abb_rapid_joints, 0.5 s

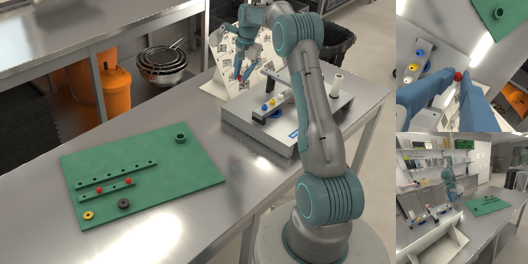R joints 13 44 69 6 63 41, 711 -138 216, 10 7 -99, 83 55 12, 16. Torso joints 278. Base. Camera -420 552 1041, 70 -32 -64, -42 -91 1
MoveAbsJ [13.3,43.5,68.7,5.7,63.1,40.6], vmax, fine, tool0;
g_MoveTo 15.7;
Set_torso [277.6];
Set_base [0.0,0.0,0.0];

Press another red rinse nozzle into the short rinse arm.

MoveAbsJ [13.4,43.6,68.6,5.8,63.1,40.5], vmax, fine, tool0;
g_MoveTo 0.0;
Set_base [7.5,-51.3,0.1];
